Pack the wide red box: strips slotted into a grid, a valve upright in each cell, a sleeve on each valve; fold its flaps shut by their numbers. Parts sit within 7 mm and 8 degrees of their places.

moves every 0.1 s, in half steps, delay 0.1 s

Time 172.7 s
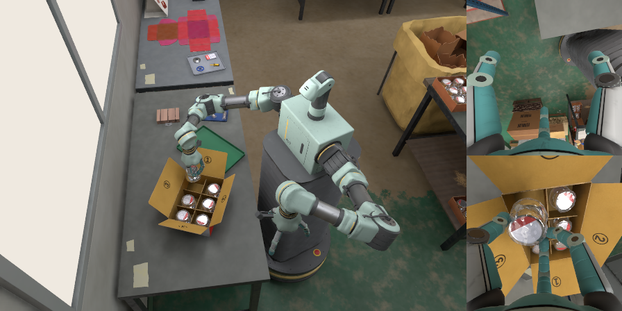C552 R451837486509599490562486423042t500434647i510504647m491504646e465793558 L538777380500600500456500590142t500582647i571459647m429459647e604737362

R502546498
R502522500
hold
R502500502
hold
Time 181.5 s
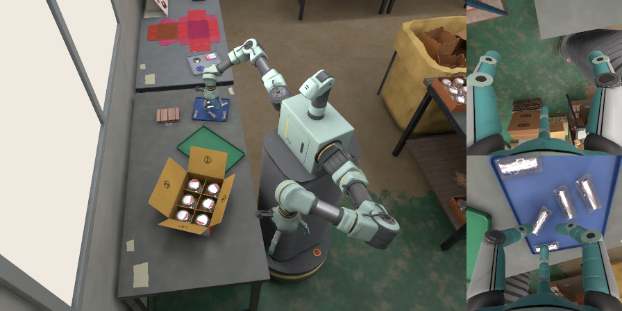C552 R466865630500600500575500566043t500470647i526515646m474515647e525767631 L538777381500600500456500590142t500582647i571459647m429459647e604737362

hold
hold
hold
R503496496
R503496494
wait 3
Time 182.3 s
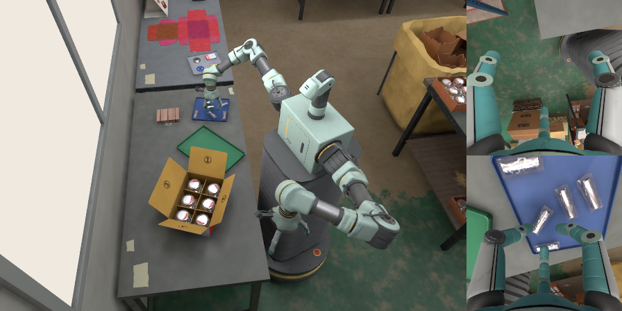C552 R466865629500600500575500566043t500470647i526515646m474515647e525767631 L538777381500600500456500590142t500582647i571459647m429459647e604737362

R502504498
R500514498
R501532496
R501546496500498500500
R501548496
R500542500
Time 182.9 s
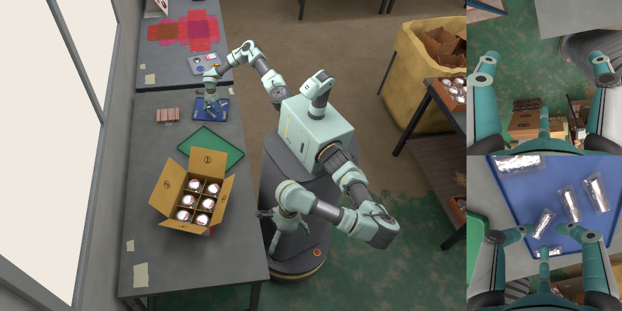C552 R466871629500600500575500566043t500470647i526515646m474515647e522768630 L538777381500600500456500590142t500582647i571459647m429459647e604737362

R502532498
R504524501
hold
R502504500
hold
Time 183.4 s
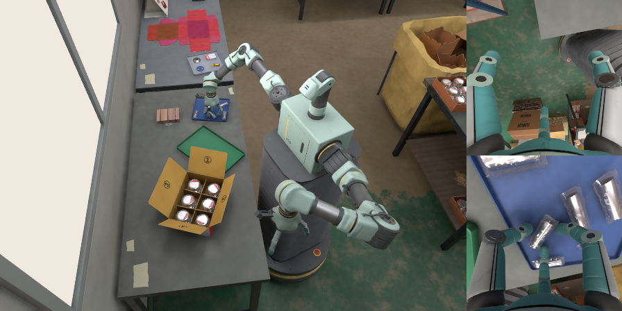C552 R466878629500600500575500567043t500470647i526515646m474515647e518771628 L538777381500600500456500590142t500582647i571459647m429459647e604737362

hold
Rt500505500i497498500m504498500
Rt500511500i490494500m510494500
Rt500504499i495497499m505497499
Rt500506497i491495496m509494496
Rt500509495i490493494m510493494
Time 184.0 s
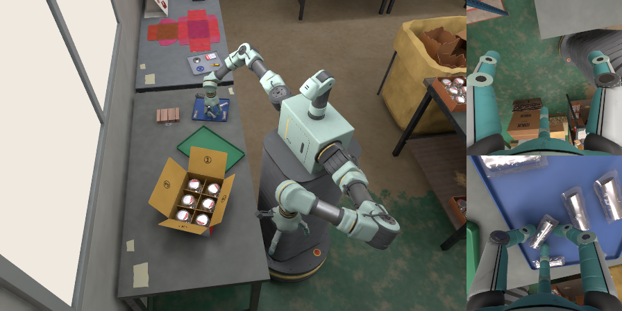C552 R466878628500600500575500567032t500475647i520513646m480513647e518771628 L538777380500600500456500590142t500582647i571459647m429459647e604737362

hold
Rt500510497i494494497m507494497
Rt500510497
hold
hold
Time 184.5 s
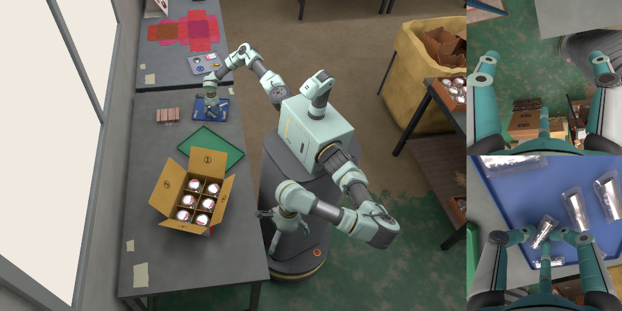C552 R466877628500600500575500567020t500476646i512510642m489511643e518771628 L538777380500600500456500590142t500582647i571459647m429459647e604737362

hold
R502488498
R502476498
R502450498
R503424496500498500500e538480514
R502394492500496500500e550474516
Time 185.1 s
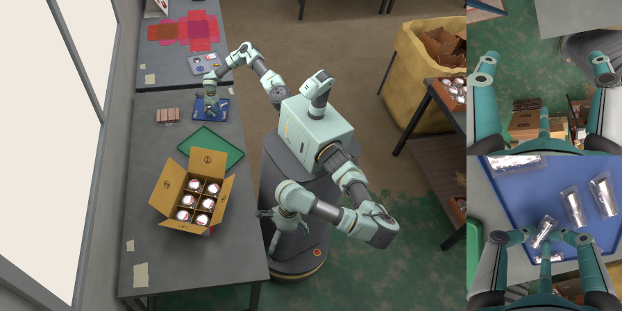C552 R466873628500600500575500567020t500476646i511510643m489510643e520770629 L538777381500600500456500590142t500582647i571459647m429459647e604737362

R501374484500494500500
R501364474500492500500
R501364464500490500500
R500368449500490500500
R498374435500490500500
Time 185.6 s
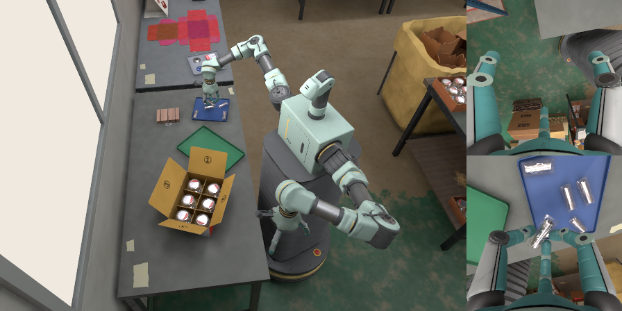C552 R465847624500600500571500570020t500476646i511510643m489510643e530763632 L538777381500600500456500590142t500582647i571459647m429459647e604737362

R498386416498488500500e500484498
R499400402498488500500e485494495
R497418387500488500500e471508494
R498434375500490500500
R495452369500490500500
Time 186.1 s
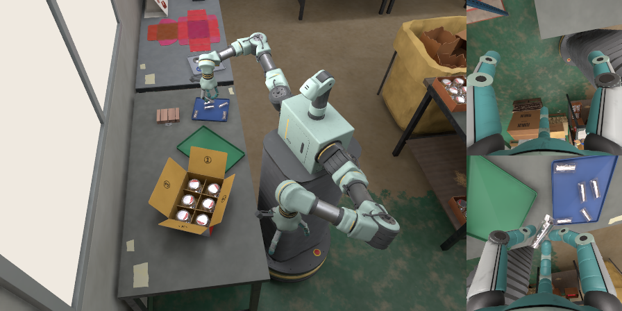C552 R465825604500600500565500576020t500476646i511510643m489510643e531759632 L538777381500600500456500590142t500582647i571459647m429459647e604737362

R496468363498490500500
R496482361498488498500
R497490359498488500500
R495498358500488500500
R497502359500488500500
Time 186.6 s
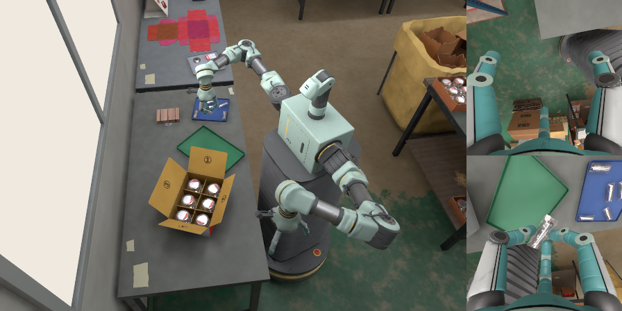C552 R464820575500600500558500581020t500476646i511510643m489510643e515765627 L538777380500600500456500590142t500582647i571459647m429459647e604736362

R497504359500488500500
R497504359500490500500
R495506358498490500500
R495506358498490500500
R497506359498488500500
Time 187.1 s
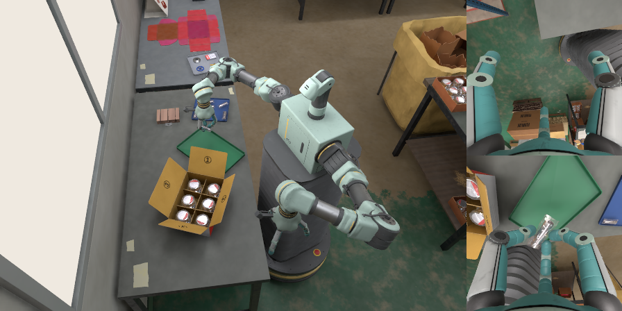C552 R462822545500600500552500586020t500476646i511510643m489510643e491779610 L538777380500600500456500590142t500582647i571459647m429459647e604736362

R497504359500488502500e409518380
R496504361500488502500e418508376
R495504360500488502500e427502372
R496504361500488500500e436498367
R496506361498488500500e446494367
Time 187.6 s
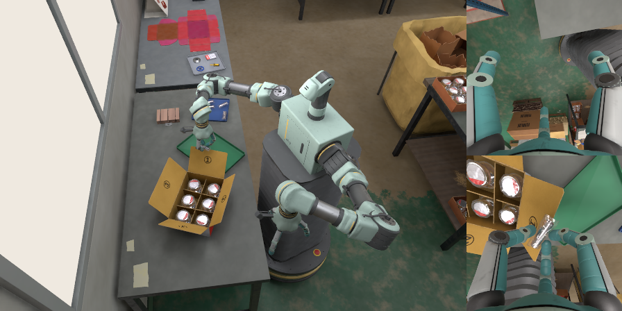C552 R461823515500600500544500590020t500476646i511510643m489510643e472783585 L538777380500600500456500590142t500582647i571459647m429459647e604737362

R496506361498488500500e455496363
R496508361498490502500e465500365
R496510361500490502500e474504361
R494514362500488502500e482496360
R494518362500488500500e491494366
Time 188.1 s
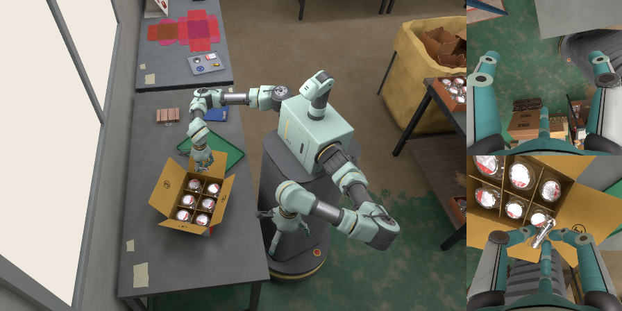C552 R460826485500600500537500593020t500476646i511510643m489510643e463782557 L538777380500600500456500590142t500582647i571459647m429459647e604737362

R496524365498488500500
R497534367498490502500
R496544373498490502500
R497562381498490502500
R496574395498492502500
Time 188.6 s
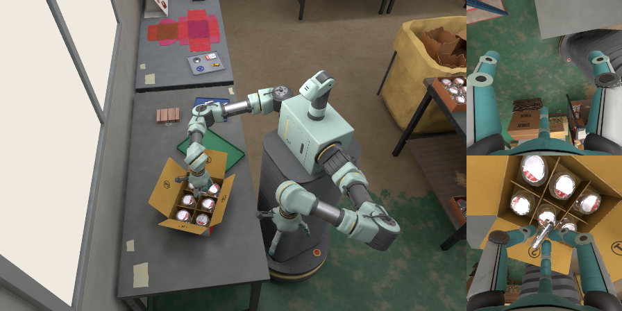C552 R459833456500600500529500596020t500476646i511510643m489510643e464783529 L538777380500600500456500590142t500582647i571459647m429459647e604737362

R497586422
R498584449500496502500e528542440
R501568476e519532465
R502546490
R502524500498500500500
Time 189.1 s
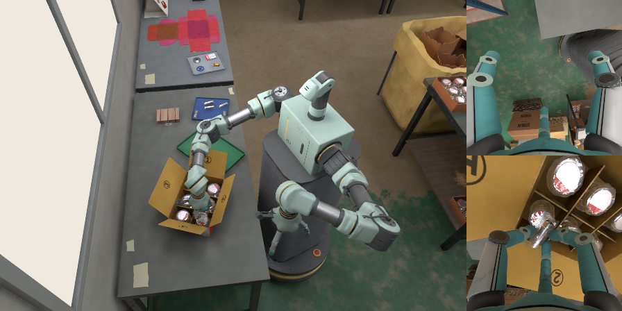C552 R459849442500600501525499597020t500476646i511510643m489510643e470790512 L538777380500600500456500590142t500582647i571459647m429459647e604736362

R502510502
hold
hold
hold
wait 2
R500498508
